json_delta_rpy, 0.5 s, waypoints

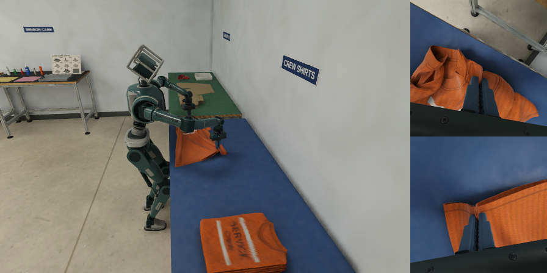R 530 -217 870, 1 0 -100, -96 -29 0, 3. L 363 364 873, 1 0 -100, 96 27 1, 4. Base. Camera 236 -1674 1756, 12 87 -47, 99 -13 1

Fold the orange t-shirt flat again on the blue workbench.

{"right": {"position": {"x": -24.4, "y": -18.8, "z": 106.7}, "rotation": {"roll": 1.4, "pitch": -5.1, "yaw": -4.0}, "grip": 0.01}, "left": {"position": {"x": 13.6, "y": -1.7, "z": 106.1}, "rotation": {"roll": 1.4, "pitch": -4.9, "yaw": -4.0}, "grip": 0.01}}
